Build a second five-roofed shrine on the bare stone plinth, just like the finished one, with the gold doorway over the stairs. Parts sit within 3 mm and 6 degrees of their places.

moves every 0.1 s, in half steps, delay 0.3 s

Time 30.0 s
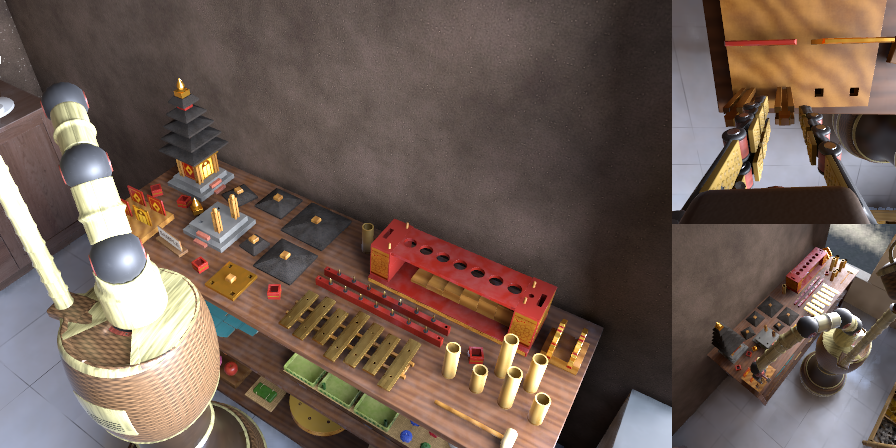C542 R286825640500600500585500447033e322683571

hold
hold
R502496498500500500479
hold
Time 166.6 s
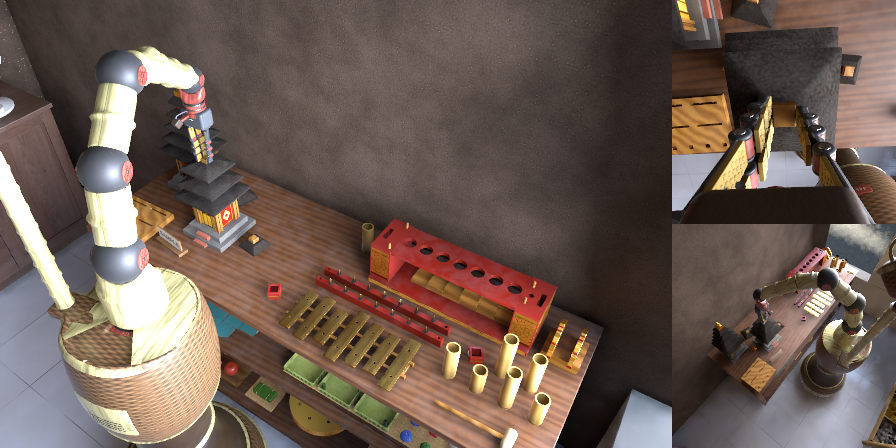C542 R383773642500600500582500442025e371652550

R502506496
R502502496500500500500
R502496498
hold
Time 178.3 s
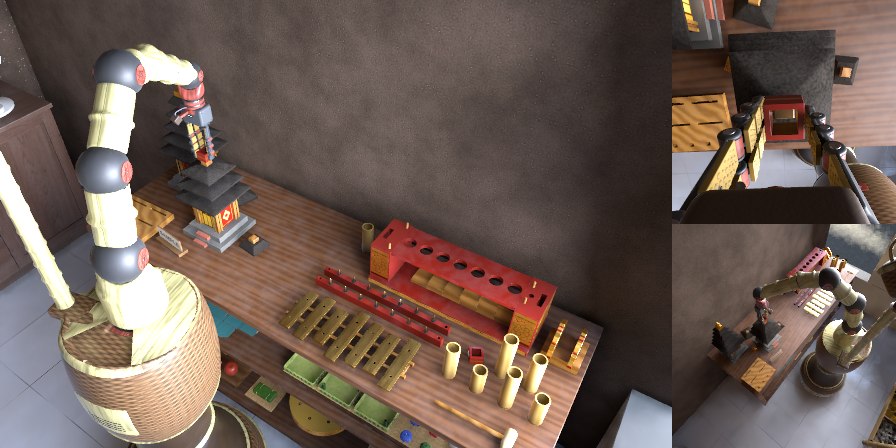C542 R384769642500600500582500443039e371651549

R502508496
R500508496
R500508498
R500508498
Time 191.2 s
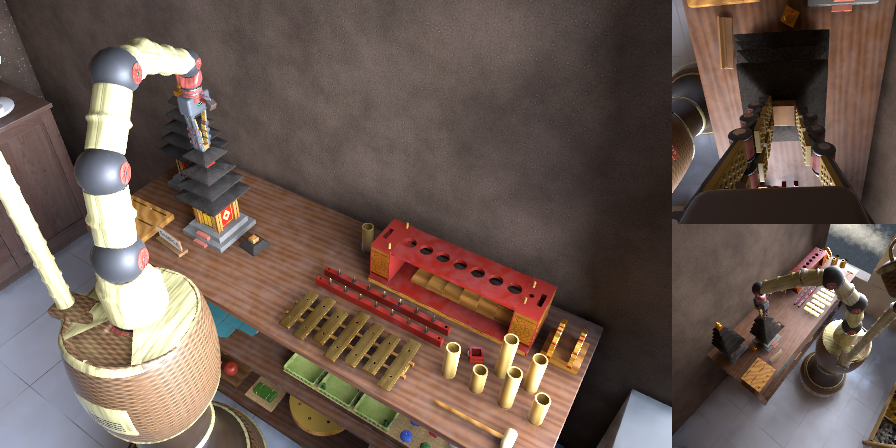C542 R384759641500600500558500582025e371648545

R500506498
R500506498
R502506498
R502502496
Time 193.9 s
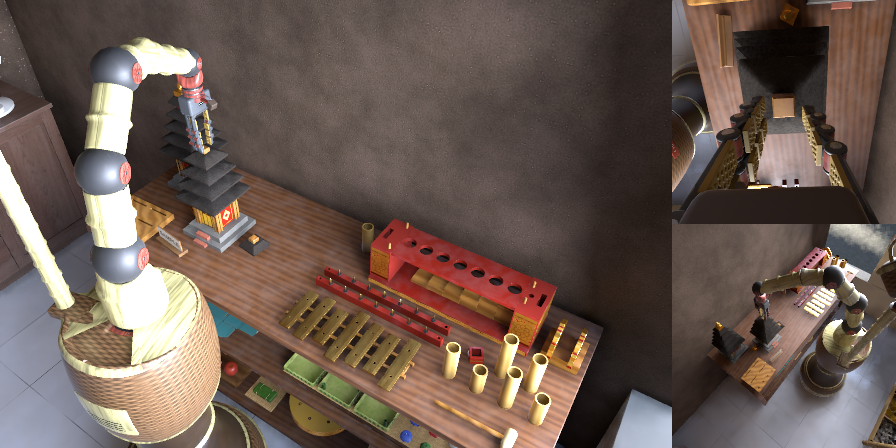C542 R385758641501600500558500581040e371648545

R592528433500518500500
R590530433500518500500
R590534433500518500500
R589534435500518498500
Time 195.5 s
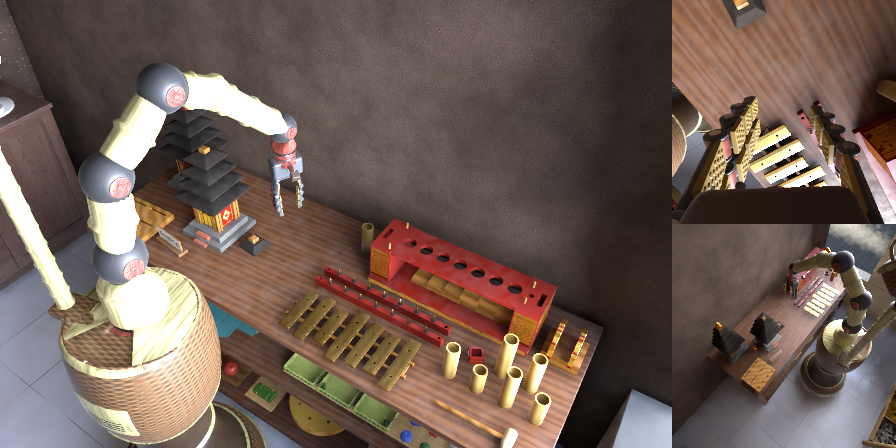C542 R458785589499600500590500543056e399650530

R527534479500506498500
hold
hold
R496494500
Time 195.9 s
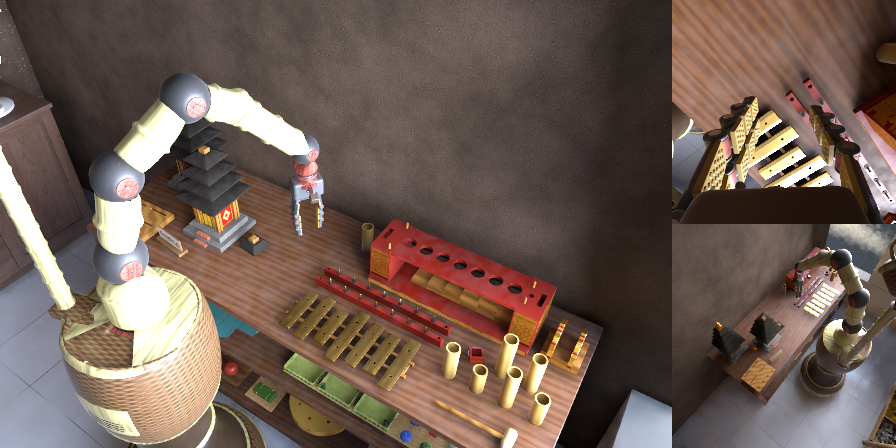C542 R472796579499600500594501535056e410656530

hold
hold
hold
R496496502
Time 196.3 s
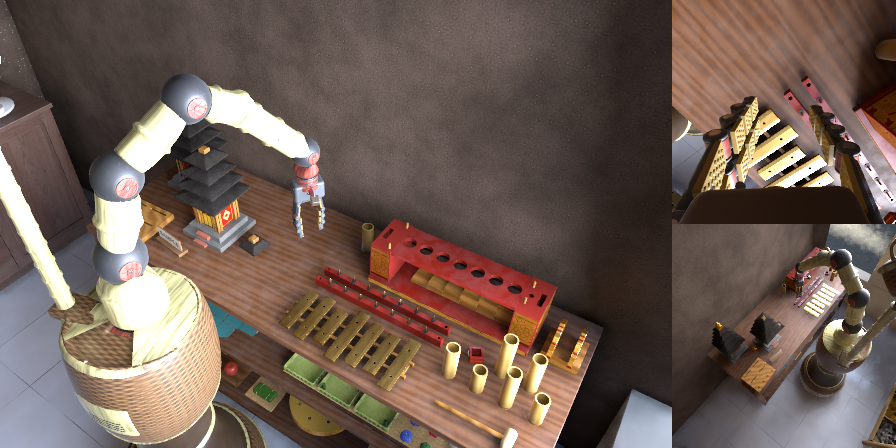C542 R472796579500600500594500534056e411656530

hold
hold
hold
R498498498
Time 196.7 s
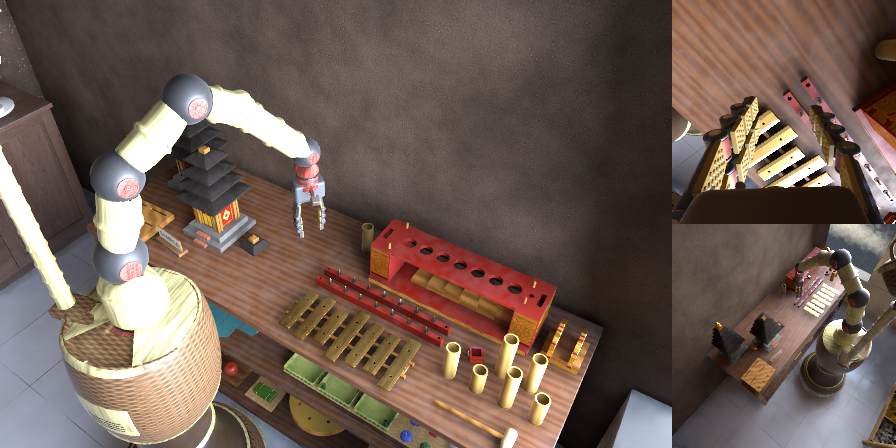C542 R472796579500600500594500534056e411657530

B499494500
B496483500
B494470500
B492460500
B490453500
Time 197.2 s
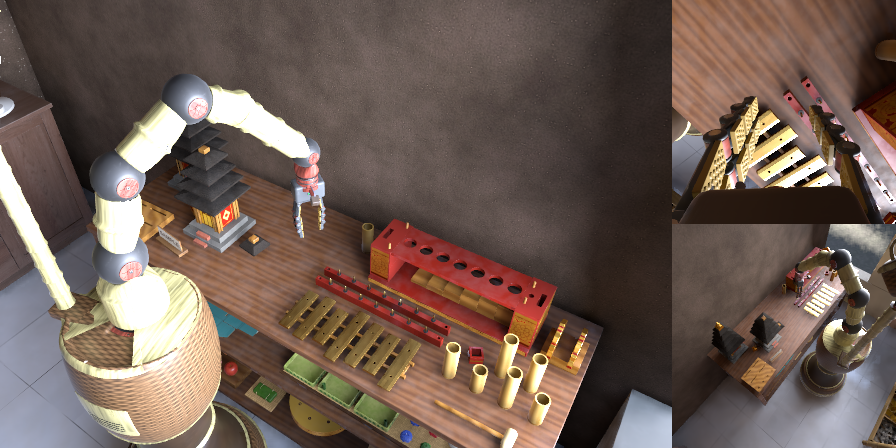C542 R472797579500600500594500534056e412657529

B489450500
B489449500
B490453500
B491459500
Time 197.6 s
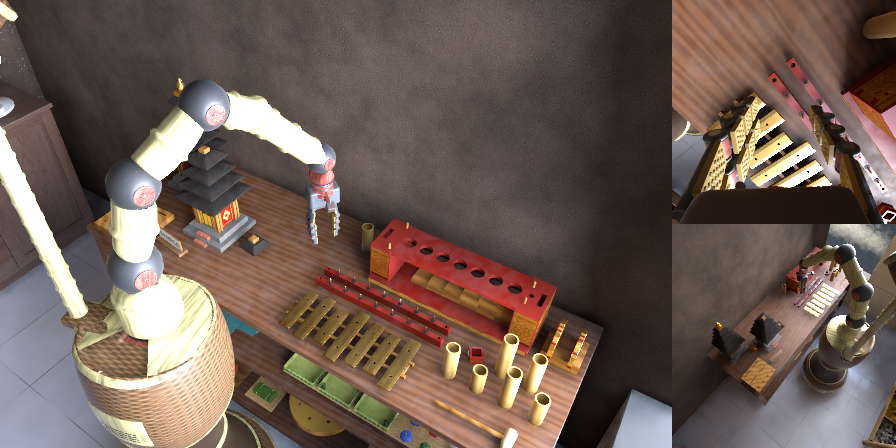C542 R485797570500600500594500534056e425657521

B493469499
B496480500
hold
hold
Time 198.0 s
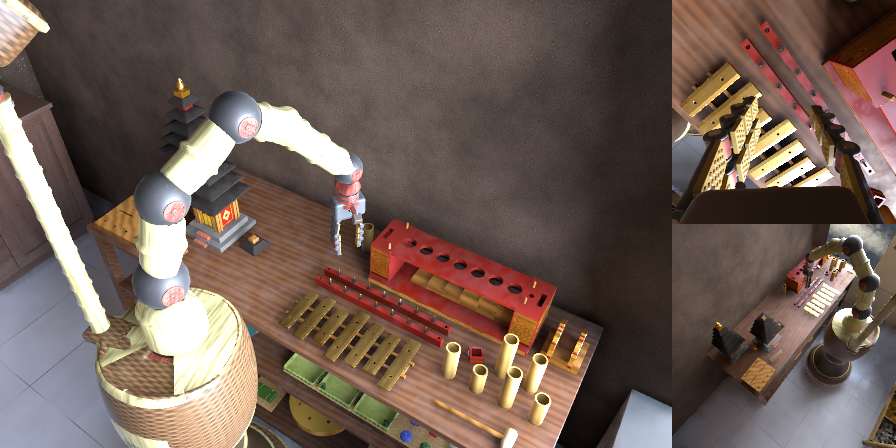C542 R502797559500600500594500534056e441657510

hold
hold
R504496494500500500500
R502496496
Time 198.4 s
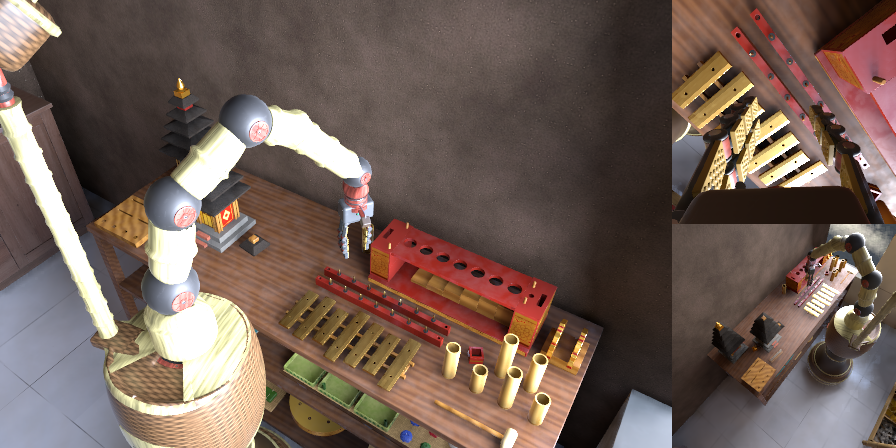C542 R506797556500600500594500534056e445657507

hold
hold
R523506481500504500500
R552514461500508500500
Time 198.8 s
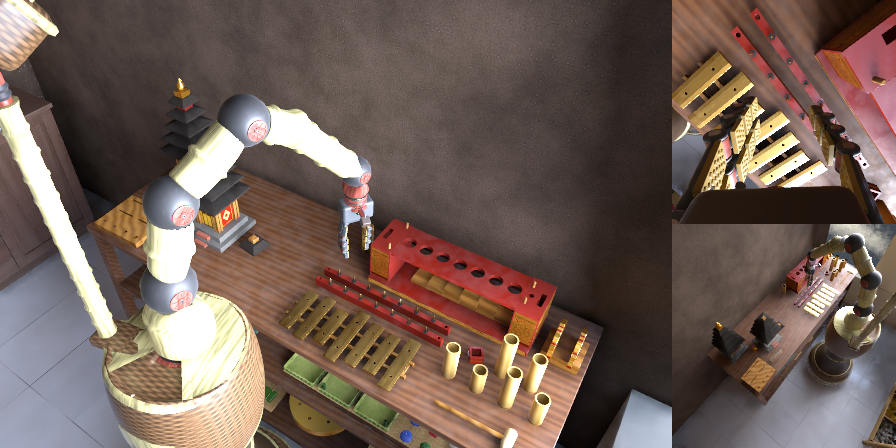C542 R506796556500600500594500534056e446657507

R575524444500514500500
R583526438500516500500
R587528434500518498500
R587528434500518498500
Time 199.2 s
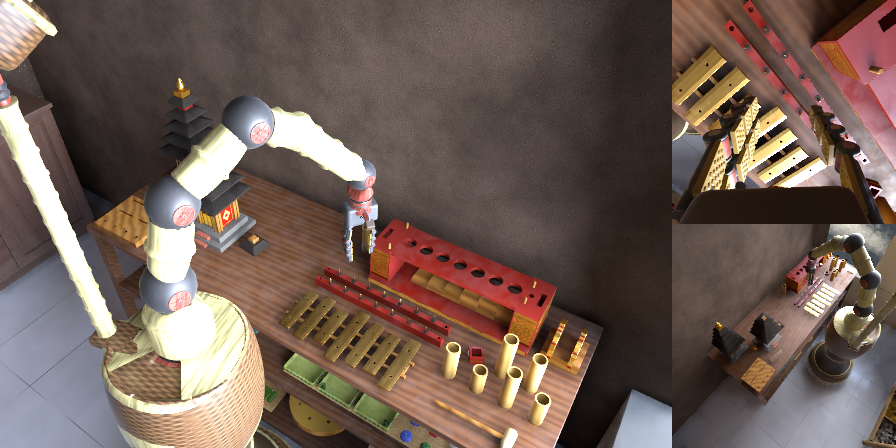C542 R511798553500600500595500532056e449658506

R585528434500520498500
R585526434498520498500
R587526436498520498500
R587526436500520498500
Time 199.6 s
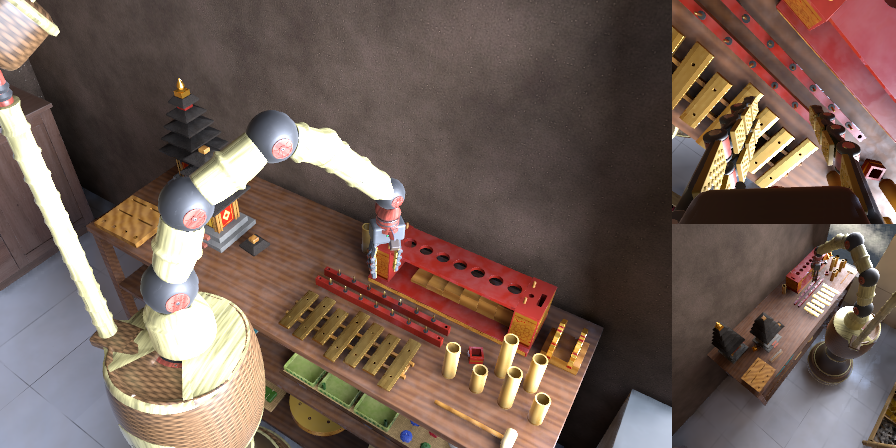C542 R530805540499600500598501520056e461665502

R587528436500522498500
R587528434498522498500
R587528436498520496500
R585530436500520496500
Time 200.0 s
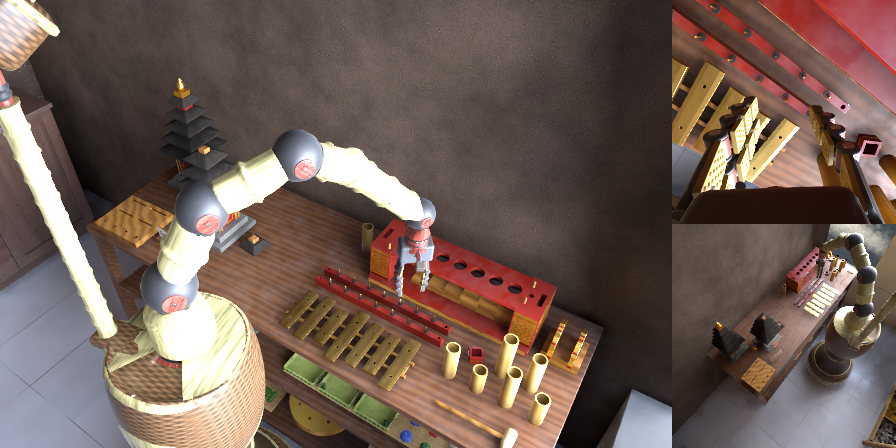C542 R548811527499600500600501505056e474674497

R585530436500520498500
R585532436500520498500
R583538440498518498500
R575542444498516498500
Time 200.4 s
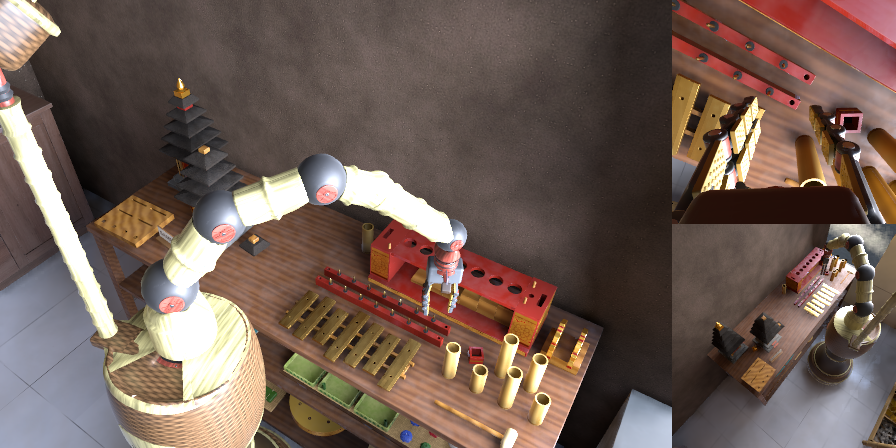C542 R567818514499600500600501490056e486686491

R556540457500510496500
R535534474500508496500
R513518489
hold
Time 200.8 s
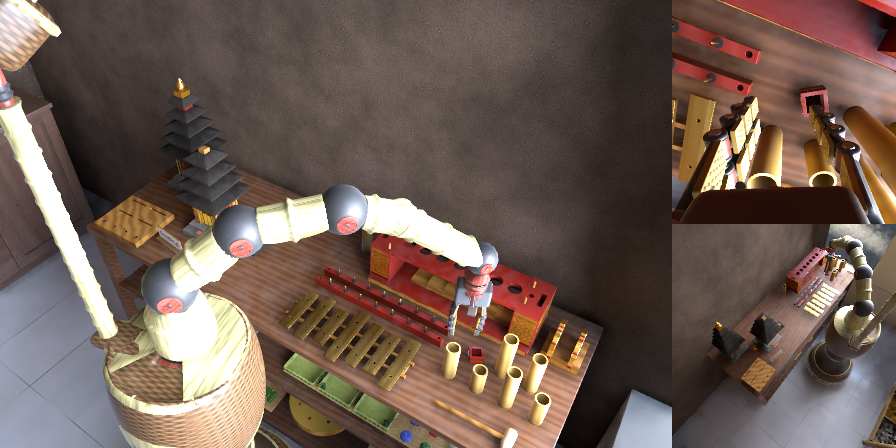C542 R585827501499600500597501477056e497702485

hold
hold
hold
hold
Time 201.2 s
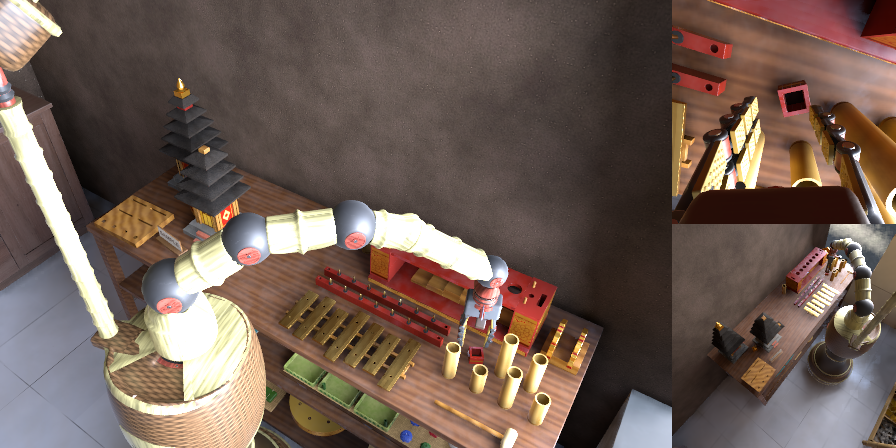C542 R590832497500600500596500474056e500708483

R496496498
hold
hold
hold
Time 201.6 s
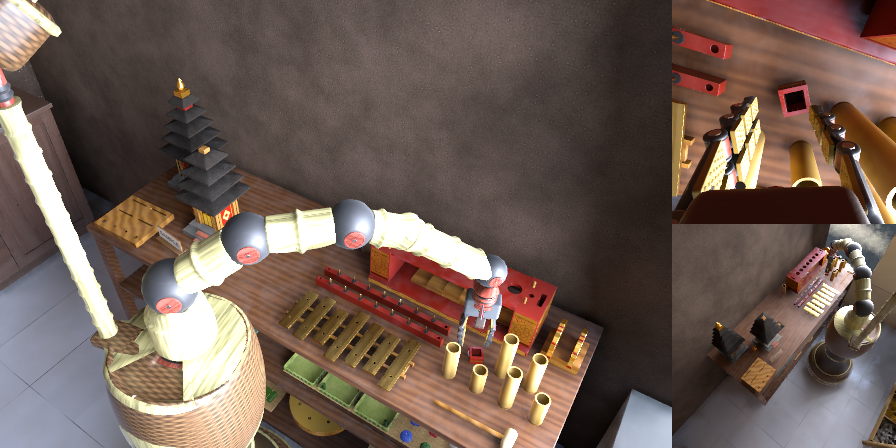C542 R590832498500600500596500474056e500708484

R504500498500490500500
R512508497500480500500
R514526495500476500500
R514540495500480500500
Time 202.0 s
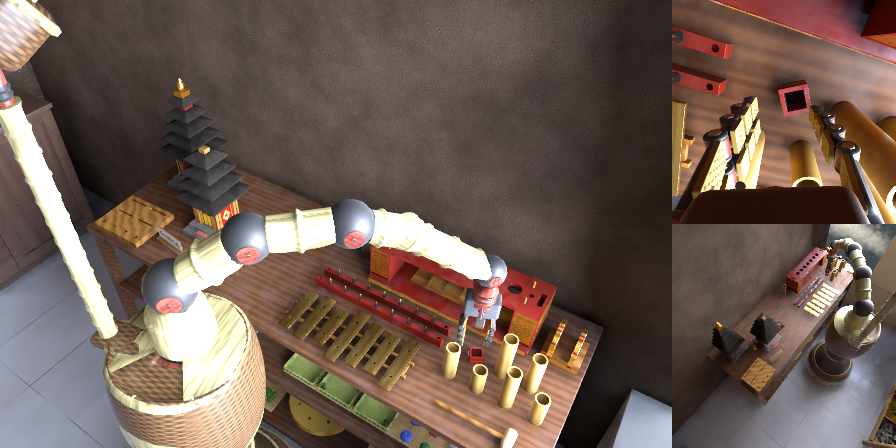C542 R590832497500600500597500474056e500708483

R508554494500488498500
R502558496500494498500
R498546498
R496528500
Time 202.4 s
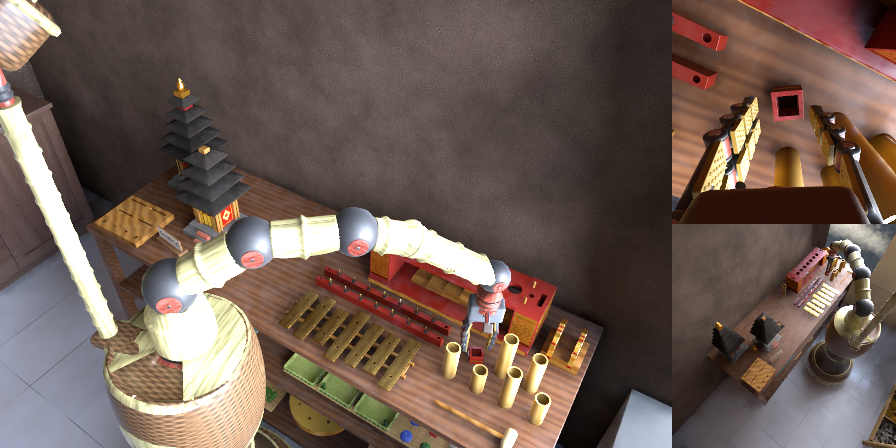C542 R593837497499600500599500488056e502715483

R498508500
R496500500
hold
hold
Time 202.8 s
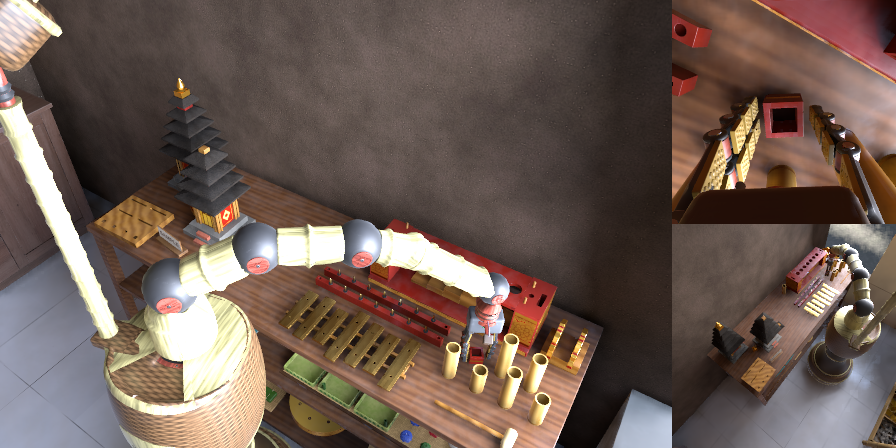C542 R593848496500600500600500491056e504723483

hold
hold
hold
R498494498
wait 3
R496496500500500500474
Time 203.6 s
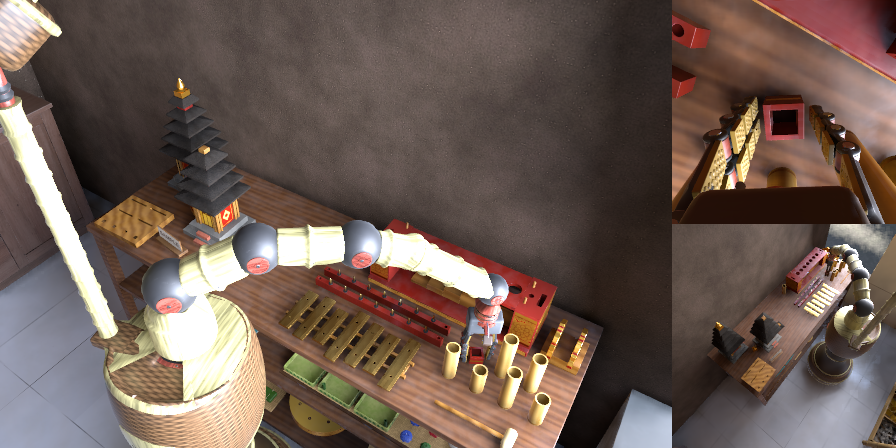C542 R593848497500600500600500491056e504724483

hold
hold
hold
hold
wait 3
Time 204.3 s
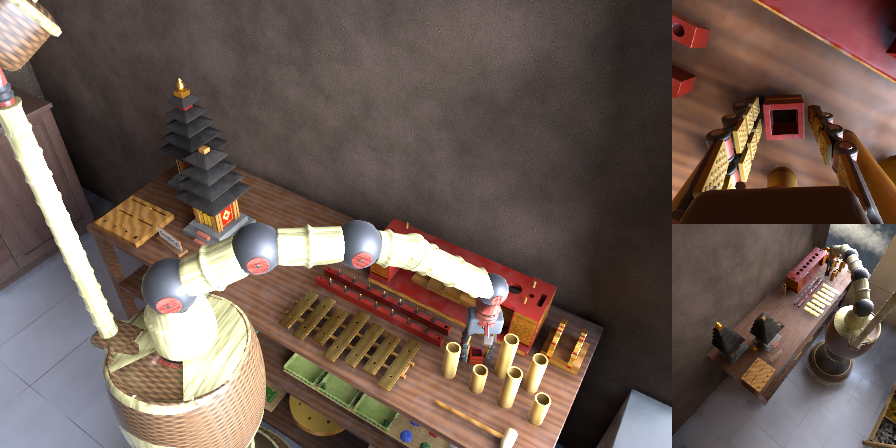C542 R593848497500600500600500491050e504724483

hold
hold
hold
hold
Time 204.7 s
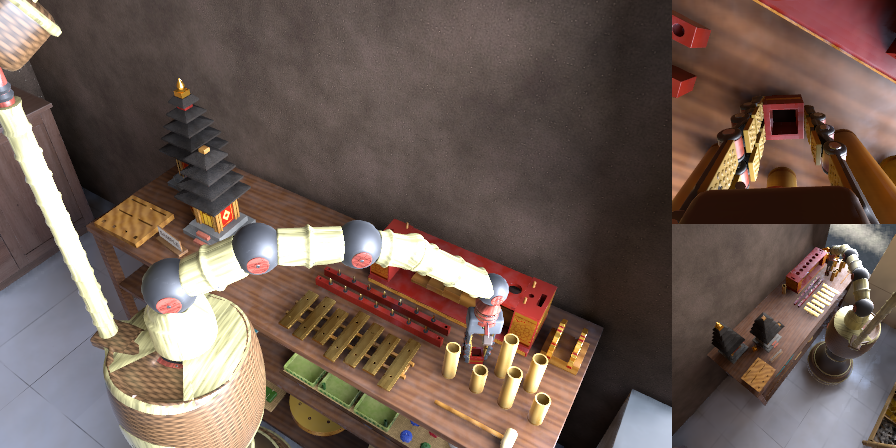C542 R593848496500600500600500491039e504724483

R498484498
R498464498
R492438504
R479418511500496500500
R461412524500492500500
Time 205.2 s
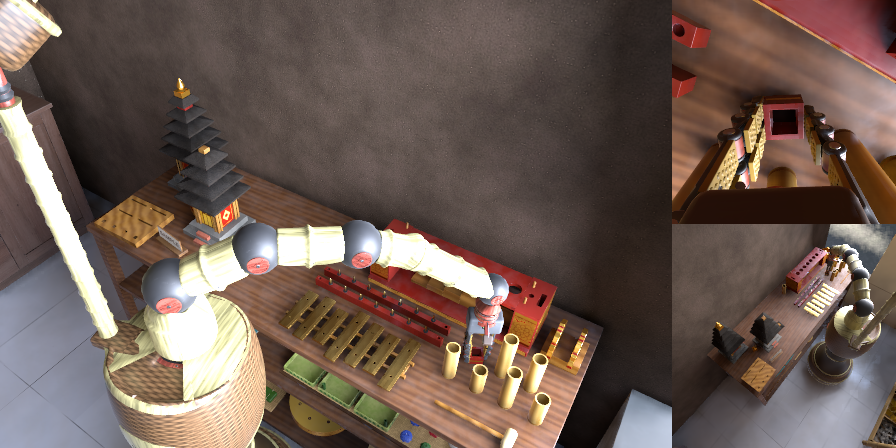C542 R593848496500600500600500491038e504723483

R440418539500490502500
R421430552500490502500
R415440558500490502500
R411448560500490502500
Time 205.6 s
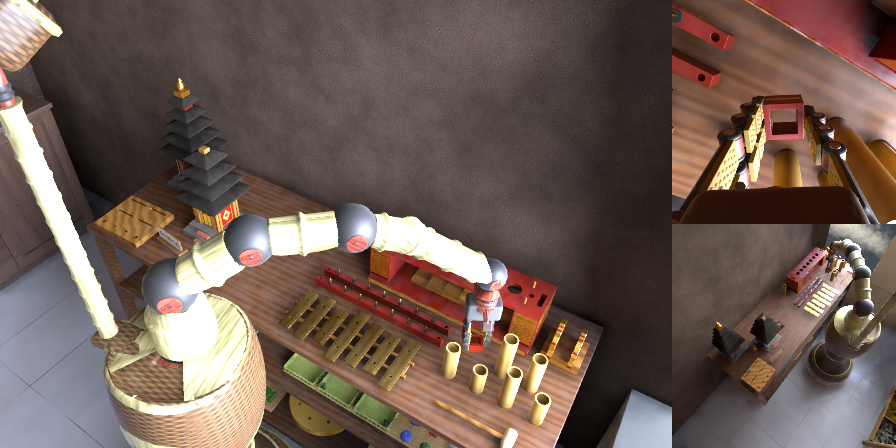C542 R590833499501600500600499493038e500709484

R409454561502488502500
R409458561502488502500
R407460561500488502500
R405462563500488502500
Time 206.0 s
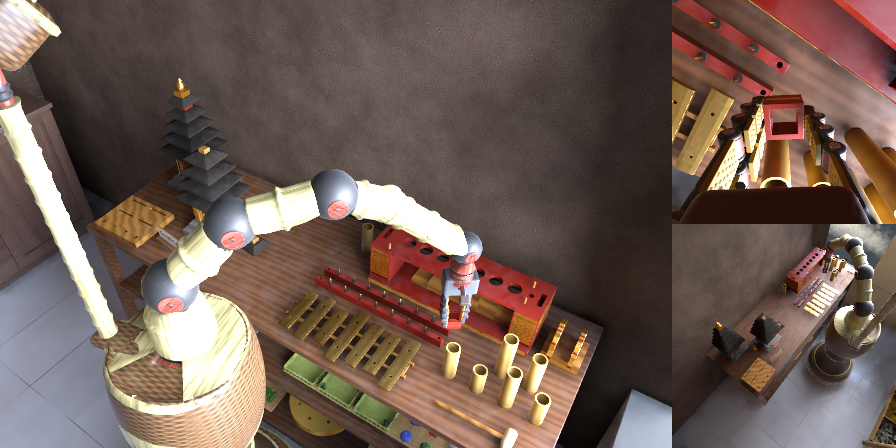C542 R573821510501600500600499501038e489690490

R407460563500486502500
R407462563500486502500
R407462563500486502500
R407462561500488502500
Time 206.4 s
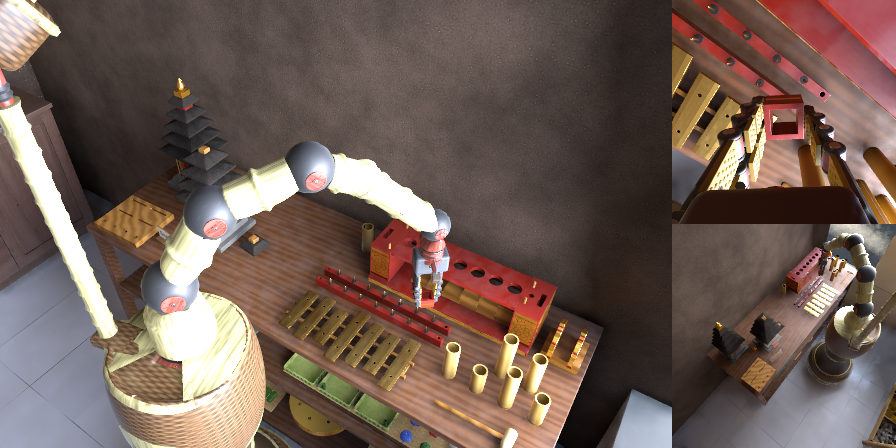C542 R554813523501600500600499509038e477677496

R409460561502486502500
R409462563502486502500
R407462563500486502500
R407462563500486502500
